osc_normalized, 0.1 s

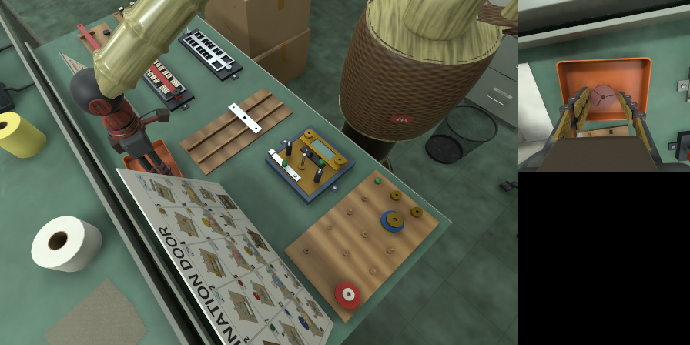R 520 -642 26, 0 1 -100, -69 -72 0, 60. Base. Camera 784 -268 635, -44 -15 -88, -24 97 -4

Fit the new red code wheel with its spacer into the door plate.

[0.001, 0.000, 0.026, 0.000, 0.000, 0.000, 0.09, 0.000, 0.000, 0.000]
